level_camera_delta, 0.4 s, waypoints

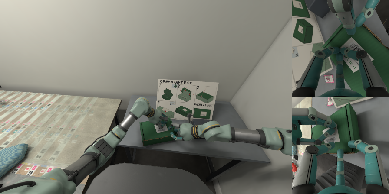R 162 589 347, -52 74 43, 59 68 -43, 26, tips 0 -24 147, 27 15 146, -7 4 146. L 117 596 413, 59 80 9, -6 16 -99, 3, tips 0 9 146, 10 -6 147, -6 -6 145. Base. Head 6 41. Camera 681, 0 66 75, 100 0 0

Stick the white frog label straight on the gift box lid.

R502506500499500501506t500501500i501512503m500500499 L511495473500500501505t500502501i500501499m495500502 B500500500 E504499
